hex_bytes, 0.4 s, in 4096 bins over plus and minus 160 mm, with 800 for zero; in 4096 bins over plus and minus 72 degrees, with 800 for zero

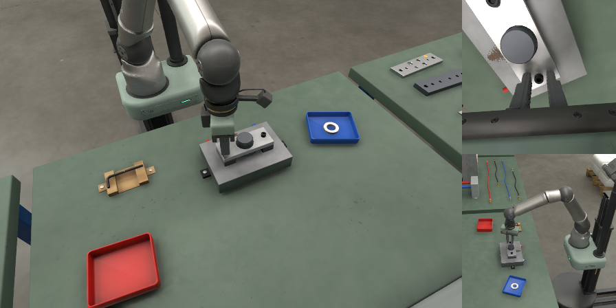R -32 500 436, 0 100 0, 2 0 -100, 21. Camera 1443, -3 77 63, 100 4 0

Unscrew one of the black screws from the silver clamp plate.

8008008008018007B9FFF
